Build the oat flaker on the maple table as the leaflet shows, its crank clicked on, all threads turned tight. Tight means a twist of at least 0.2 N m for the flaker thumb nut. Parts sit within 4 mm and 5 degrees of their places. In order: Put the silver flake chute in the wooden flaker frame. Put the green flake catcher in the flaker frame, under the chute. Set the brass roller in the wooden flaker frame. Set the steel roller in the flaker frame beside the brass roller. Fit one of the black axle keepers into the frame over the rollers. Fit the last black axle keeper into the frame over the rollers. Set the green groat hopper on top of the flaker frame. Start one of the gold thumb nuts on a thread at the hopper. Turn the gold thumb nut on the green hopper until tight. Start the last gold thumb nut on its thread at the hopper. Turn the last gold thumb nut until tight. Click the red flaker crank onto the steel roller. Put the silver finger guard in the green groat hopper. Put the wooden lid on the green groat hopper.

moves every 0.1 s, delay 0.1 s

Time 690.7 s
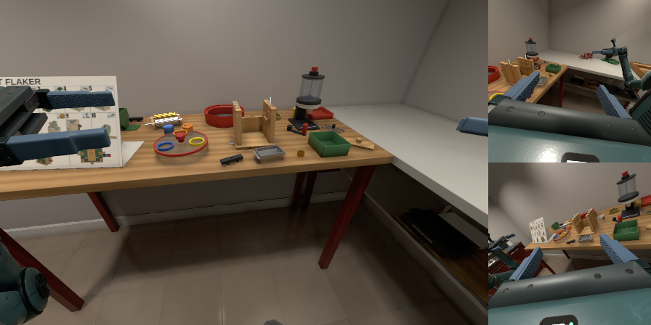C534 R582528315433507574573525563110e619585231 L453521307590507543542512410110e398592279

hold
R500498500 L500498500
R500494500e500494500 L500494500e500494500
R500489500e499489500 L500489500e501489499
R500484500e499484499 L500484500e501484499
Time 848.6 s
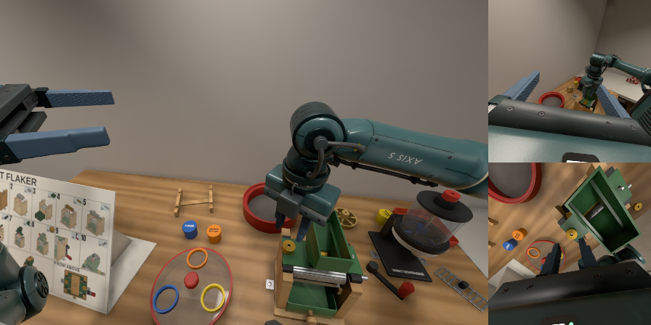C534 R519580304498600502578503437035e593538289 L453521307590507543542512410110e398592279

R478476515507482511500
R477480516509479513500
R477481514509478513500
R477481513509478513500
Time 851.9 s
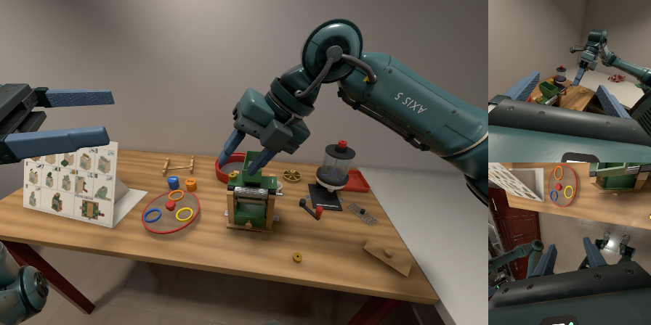C534 R493549317447584511584551518052e587537292 L453521307590507543542512410110e397592280

hold
hold
hold
hold
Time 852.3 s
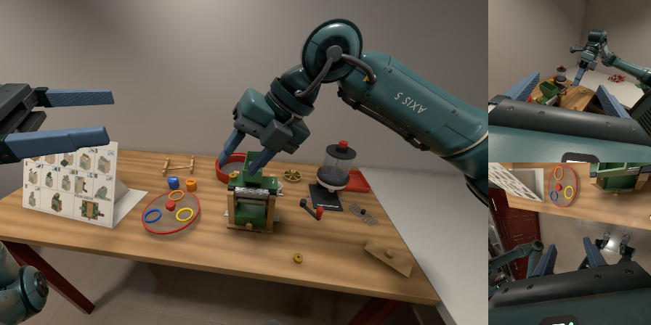C534 R493549317447584510584551518052e587537292 L453521307590507543542512410110e398592280

R505511503505491497500
R510522506510480494500
R515530508514473493500
R517534510516470492500
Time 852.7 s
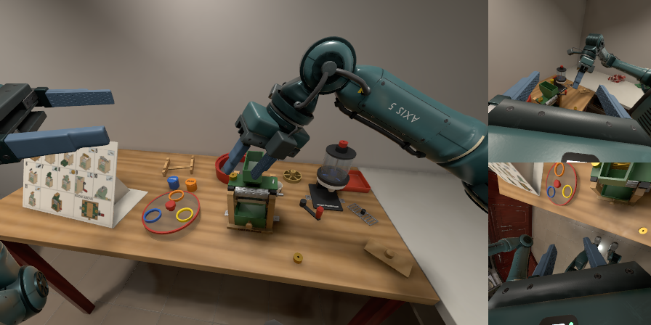C534 R495554318449586509582545534052e588540292 L453521307590507543542512410110e398592280

R518536511517468491500
R518535512517467491500
R518535511516467491500
R519535509514467491500
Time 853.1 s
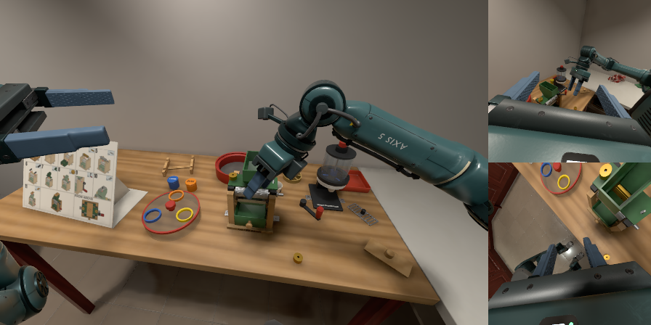C534 R504571323458590509555518582052e591547290 L453521307590507543542512410110e398592280

R520536506513466491500
R520535503511465491500
R521536500510464491500
R522535497508465491500
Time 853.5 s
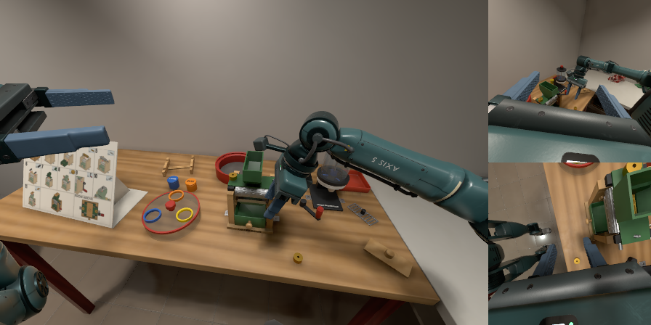C534 R512587326467594506506496600052e595553288 L453521307590507543542512410110e398592280

R523534494506465491500
R523534493505466490500
R524533494504467490500
R525532494503466490500
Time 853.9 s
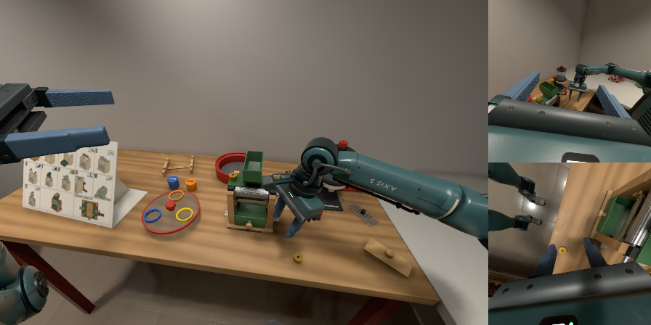C534 R522603323479598501454490588052e598557285 L453521307590507543542512410110e398592280

R526532496503466490500
R526532497503467490500
R522533498503472491500
R516533499502479493500
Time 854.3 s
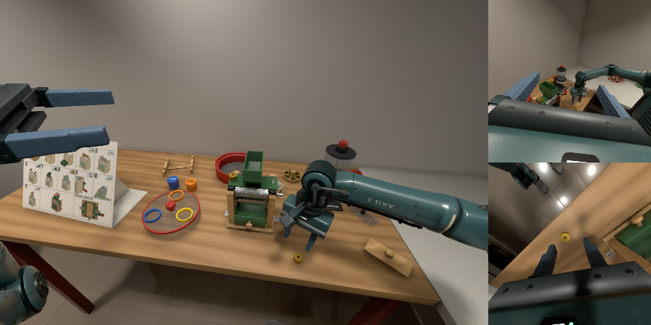C534 R532615322493600498420496559052e600560282 L453521307590507543542512410110e398592279

R509528500501489496500
R503521500
R500512500
R500505500500500500500
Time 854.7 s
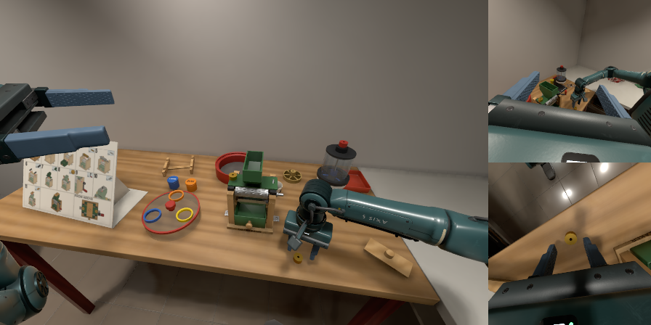C534 R537628322500600500409500542052e600564281 L453521307590507543542512410110e398592279

hold
hold
hold
R499508501
R498516501501500500500
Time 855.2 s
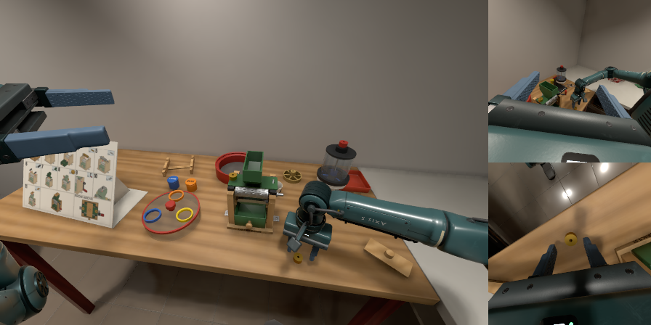C534 R537629322500600500409500542052e600564281 L453521307590507543542512410110e398592279

R498519500
R499516500
R500509500
hold
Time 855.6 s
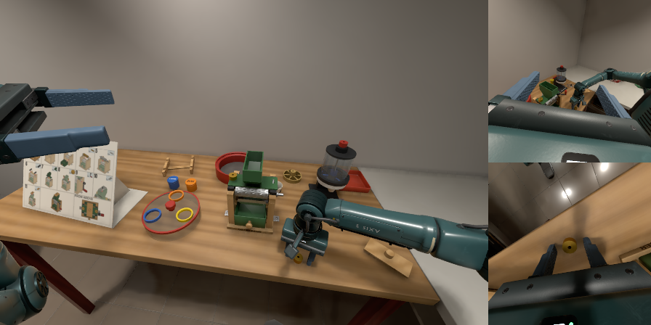C534 R536636322500600500409500542052e598567281 L453521307590507543542512410110e398592280

R500500500
R500500500500500500460
R500500500500500500460
R500500500500500500460
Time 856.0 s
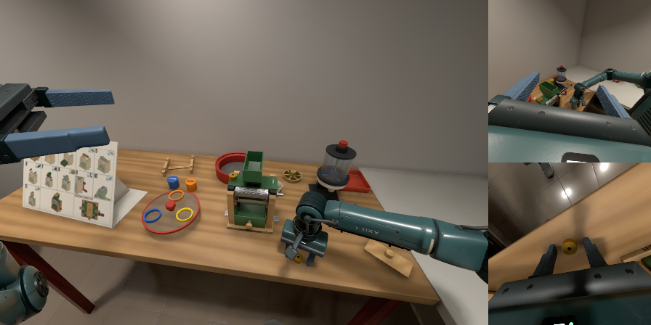C534 R536637322500600501409500542046e598568281 L453521307590507543542512410110e398592280

R500500500500500500460
R500500500500500500467
hold
hold
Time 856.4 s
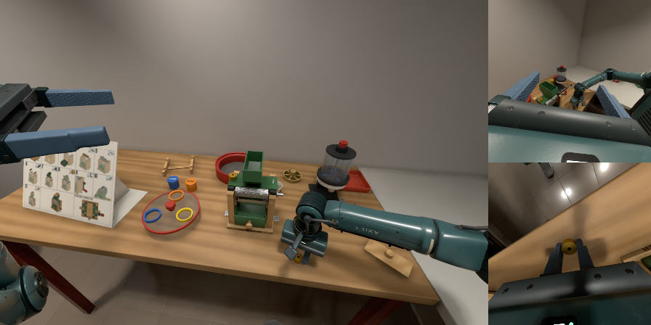C534 R536637322500600501409500542026e598568281 L453521307590507543542512410110e398592280

hold
R499490500
R499478500
R499466502
R498459503500500501500
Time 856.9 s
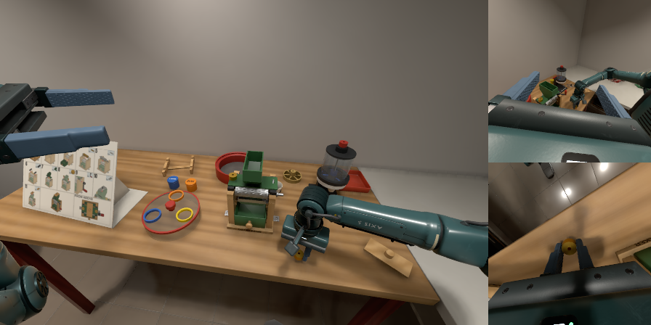C534 R536632322500600501409500542025e599566281 L453521307590507543542512410110e398592279

R493455510503499503500
R487454518505498505500
R483454523505497506500
R481453525506497507500
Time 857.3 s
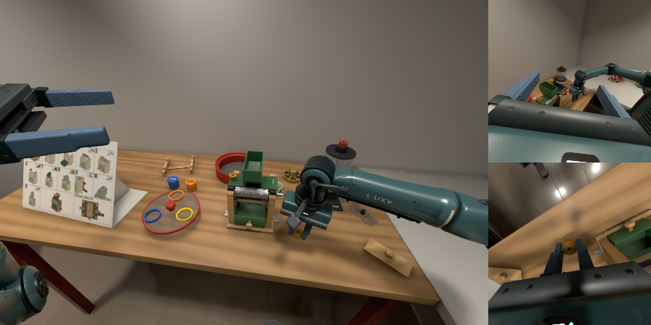C534 R532611328495600506409493540025e599558283 L453521307590507543542512410110e398592280

R481454525507497507500
R482455525507497507500
R482453525507497507500
R482454524507497506500
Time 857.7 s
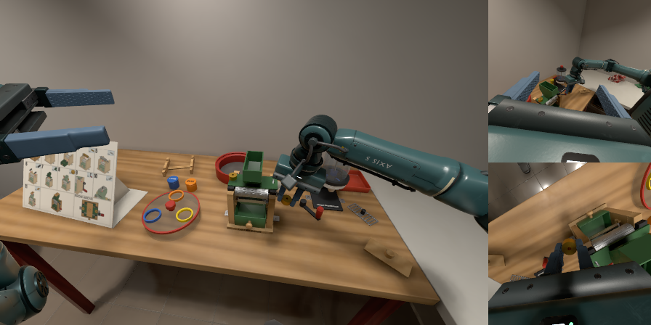C534 R524590339484598515408480534025e595550288 L453521307590507543542512410110e398592280

R482453524507497506500
R482452524507497507500
R483454525506497506500
R485460525505496504500
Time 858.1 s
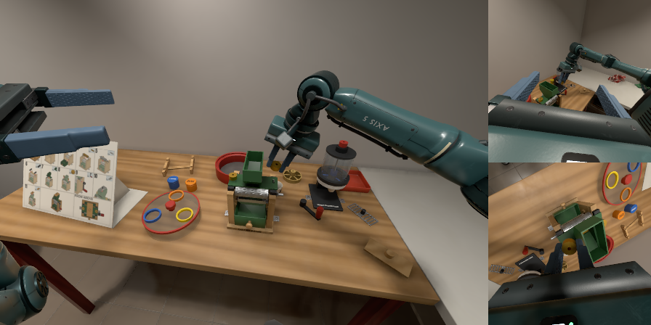C534 R516569349474594524409468527025e588541292 L453521307590507543542512410110e398592280

R493484522499494497500
R503511519493492490500
R511531514489492485500
R516540508488492483500
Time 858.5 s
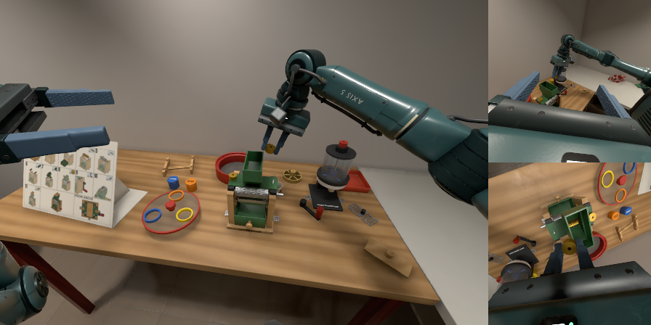C534 R514564358477596518406473520025e576535296 L453521307590507543542512410110e398592280

R515539505490494486500
R512535503493496490500
R507529502496498494500
R502521501
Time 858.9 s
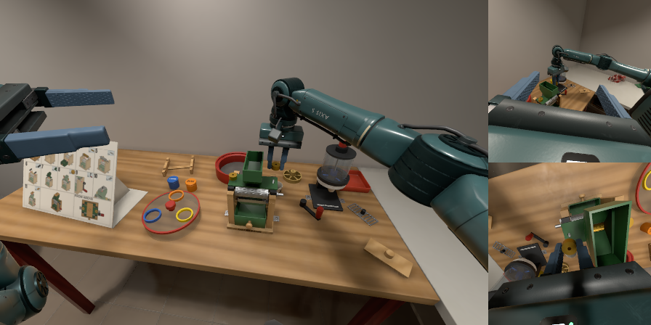C534 R520583361498600501401498513025e564538299 L453521307590507543542512410110e398592279

R500511500
R500505500
R500501500
hold
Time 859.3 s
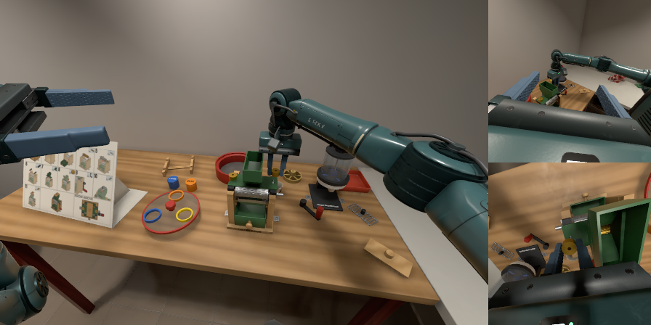C534 R520587361499600501401499513025e563541299 L453521307590507543542512410110e398592280

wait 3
R498504500500500499500
R497508500
R498509500500500499500
R499508500
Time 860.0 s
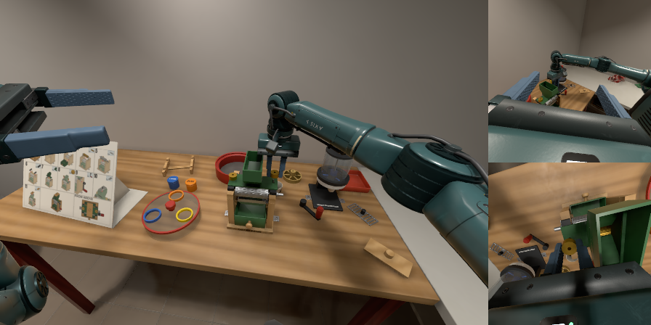C534 R520589361499600501401499513025e563542299 L453521307590507543542512410110e398592280

R500507499
R500506500
R500505500
R500505500
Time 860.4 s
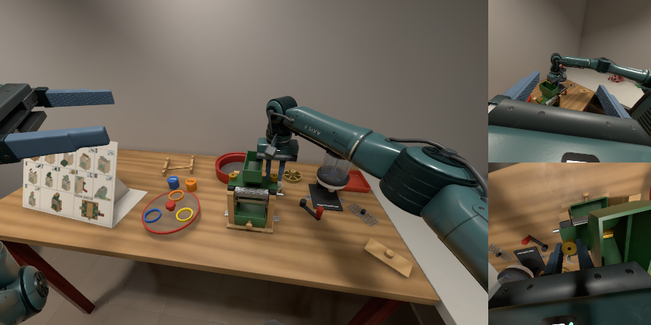C534 R520592361500600501401500513025e563543299 L453521307590507543542512410110e398592280

R500503500
hold
hold
R500500500500521500500
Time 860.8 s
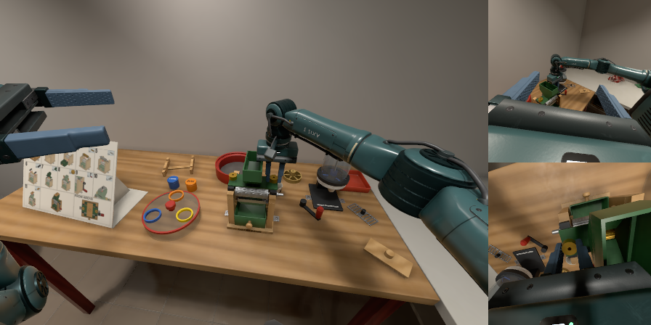C534 R519594361500600501401500513025e563544299 L453521307590507543542512410110e398592279

R500500500500543500500
R500500500500550500500
R500500500500551500500
R500500500500551500500
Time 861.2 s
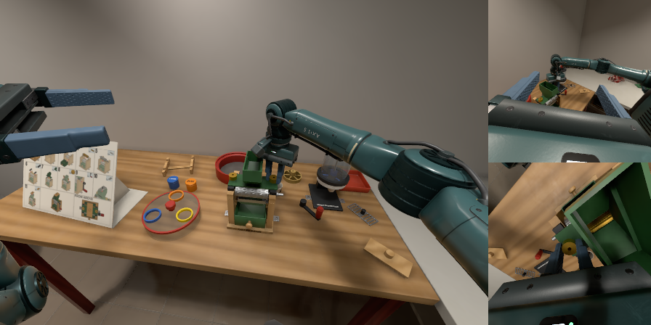C534 R519594361500600501420500561024e563544299 L453521307590507543542512410110e398592280

R500500500500552500500
R500500500500552500500
R500500500500551500500
R500500500500552500500
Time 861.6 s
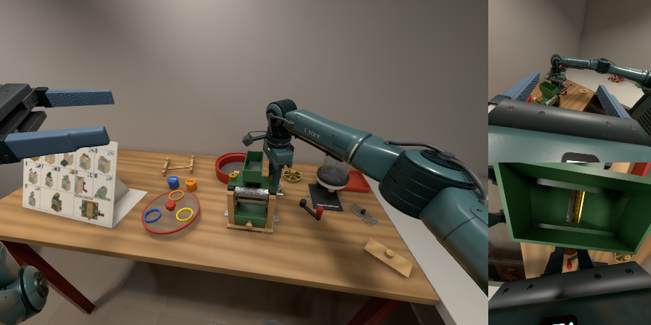C534 R520594361500600501486499599024e563544299 L453521307590507543542512410110e398592280

R500500501500552500500
R500500501500552500500
R500500501500552500500
R500500501499552500500
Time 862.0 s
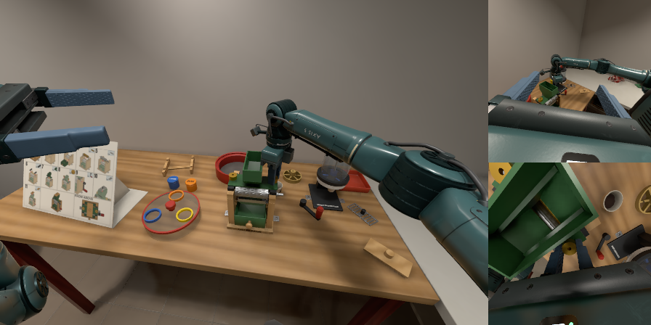C534 R520594361500600501561499579024e563545299 L453521307590507543542512410110e398592280

R500500501499552500500
R500500501500552500500
R500500501500552500500
R500500501500552500500
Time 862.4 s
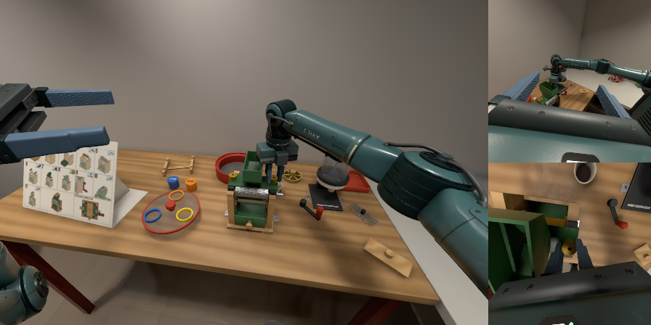C534 R519594361500600501598500522024e563545299 L453521307590507543542512410110e398592280

R501500501500551500500
R501500501500551500500
R501500501500552500500
R501500501500552500500
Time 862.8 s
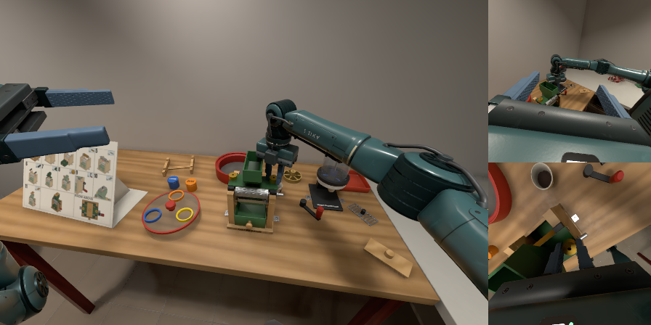C534 R519594361500600501579501438024e563545299 L453521307590507543542512410110e398592280

R501500501500551500500
R501500501500552500500e499504500
R501500501500552500500
R501500500500551500500
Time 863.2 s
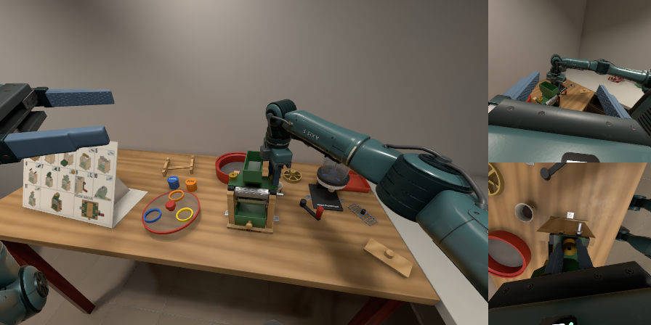C534 R519593361500600501511501401024e562546299 L453520307590507543542512410110e398591280

R501500500500549500500
R501500500499530500500
hold
hold
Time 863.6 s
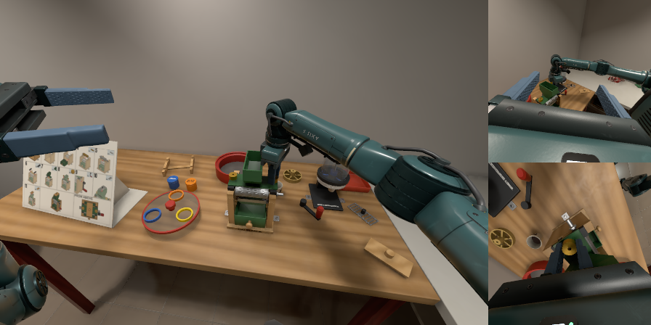C534 R519593361500600501449501414024e562547299 L453520307590507543542512410110e397591280

hold
R501500500500499500511
R501500500500495500500
R501500500499477500500
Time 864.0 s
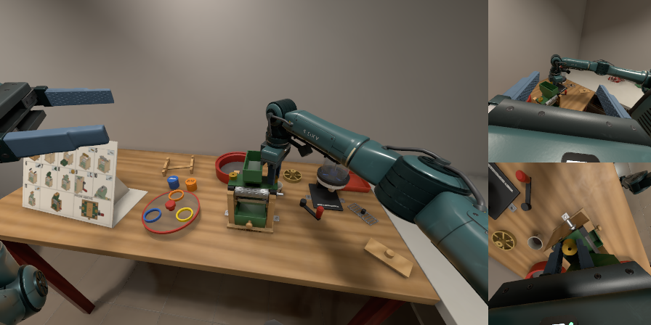C534 R520593361500600501449501414031e562547299 L453520307590507543542512410110e398591280

R500500500499458500500
R499500499500450500500
R499500500500448500500
R500500500500447500500
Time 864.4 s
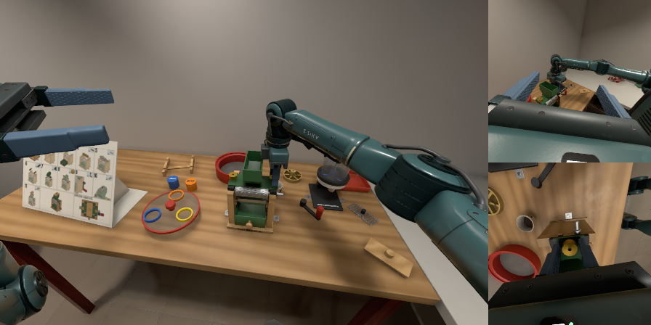C534 R520593361500600500509500400035e562546299 L453520307590507543542512410110e397591280

R500500500500448501500
R500499500500448501500
R500499500500449500500
R500500500501448500500
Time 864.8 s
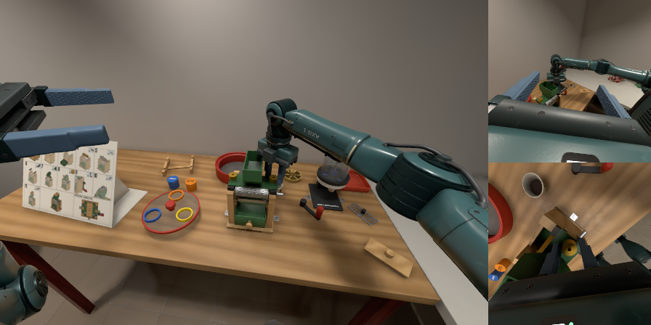C534 R520593361500600500578500437035e562545299 L453520307590507543542512410110e397591280

R500500500500448500500
R500500500500448500500
R499500500500448501500
R500500500500448501500
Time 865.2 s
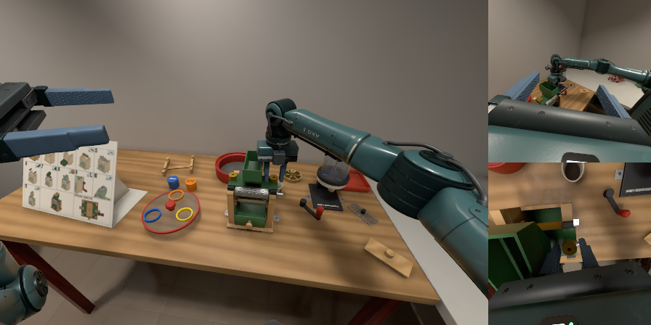C534 R520593361500600501600500501035e562545299 L453520307590507543542512410110e397591280

R501500500500448500500
R500500500500448500500
R499500500500449500500
R500500500500449500500
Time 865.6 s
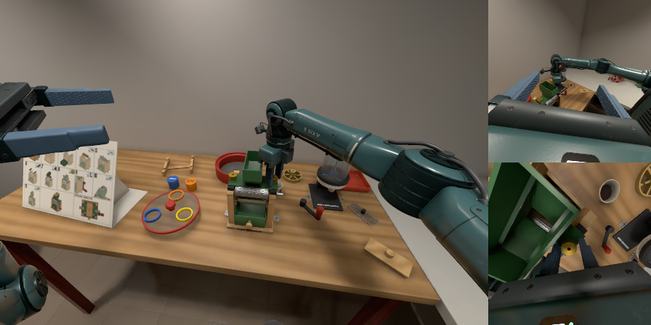C534 R520593361500600500562500579035e563544299 L453520307590507543542512410110e397591280

R500500500500448500500
R500500501500448500500
R500500501500448501500
R500500500500449501500
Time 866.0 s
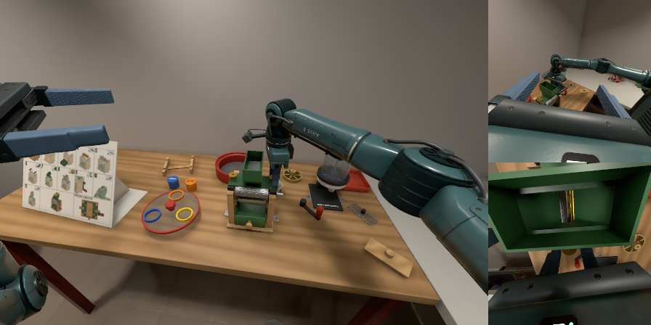C534 R519593361500600500487500599035e562543299 L453520307590507543542512410110e397591280

R500500500500449500500
R500499500500449500500
R500499500500447500500
R500500500500448500500
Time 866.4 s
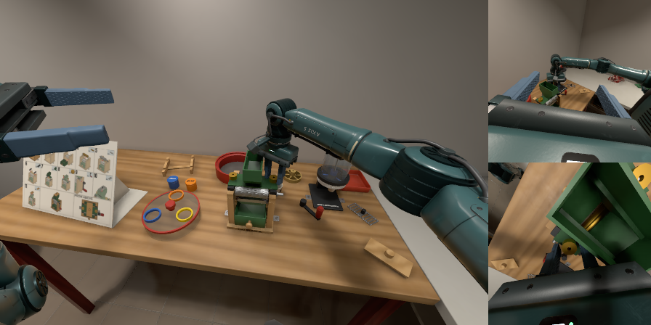C534 R520593361500600501420500560035e563543299 L453520307590507543542512410110e397591280

R500501500500449500500
R500500500500448500500
R500500500500451500478
R500500500500469500500
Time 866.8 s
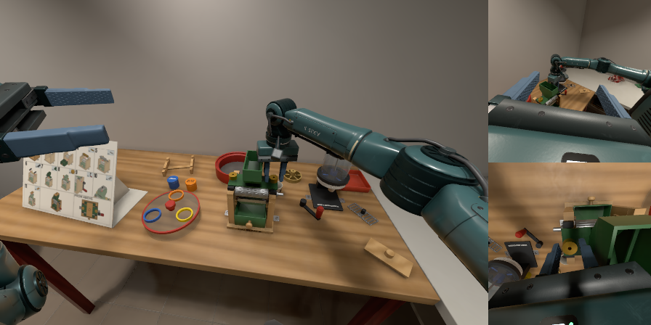C534 R520593361500600501401500485035e563543299 L453520307590507543542512410110e397591280

R500500500500491500500
R501500500500519500500
R501500500500541500500
R501500500500551500500
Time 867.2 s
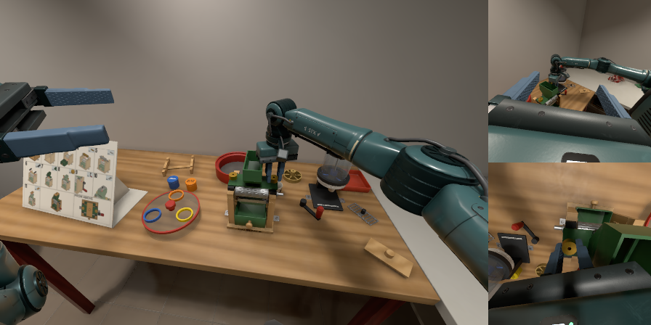C534 R519593361500600501401500489024e563543299 L453520307590507543542512410110e397591280

R500500500500552500500
R500500500500553500500
R500500500500553500500
R500500500500552500500
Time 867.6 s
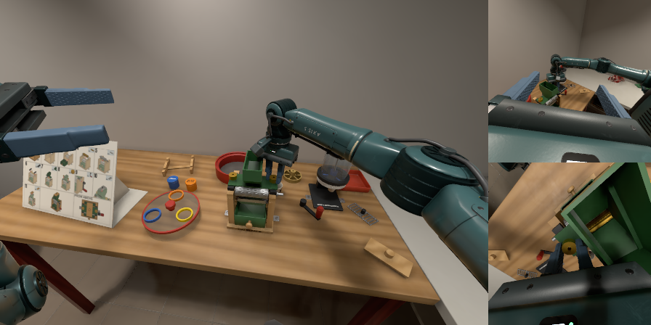C534 R520593361500600501423500564024e563543299 L453520307590507543542512410110e397591280

R500500500500552500500e499504500 Le500500499
R500500500500552500500
R500500500500552500500
R500500500500552500500
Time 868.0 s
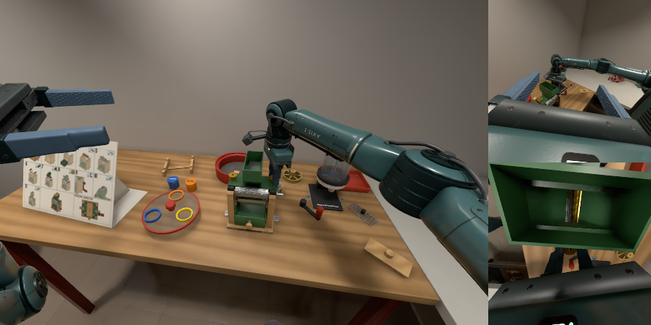C534 R520594361500600501482499598024e563544299 L453521307590507543542512410110e397591279

R500500501500552500500
R500500501500552500500
R500500501500553500500
R500500501500553500500
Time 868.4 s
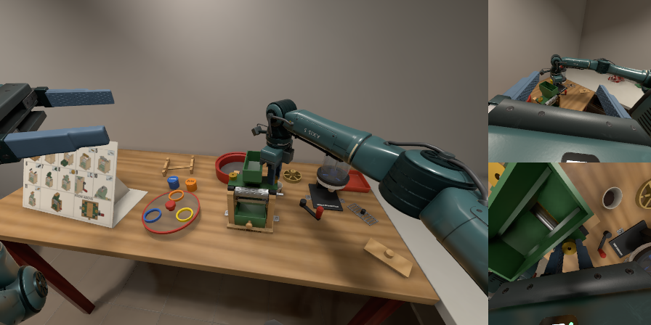C534 R520594361500600501566499576024e563544299 L453520307590507543542512410110e397592280

R500500501500553500500
R500500501500552500500
R500500501500552500500
R500500501500552500500
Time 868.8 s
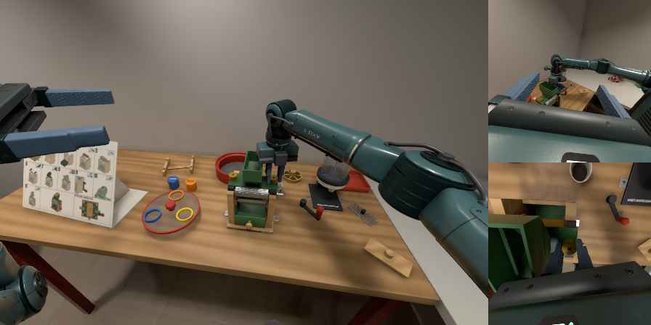C534 R519594361500600501600500505024e563545299 L453520307590507543542512410110e397592280

R501500501500553500500
R501500501500553500500
R501500501500553500500
R501500501500552500500e497505501
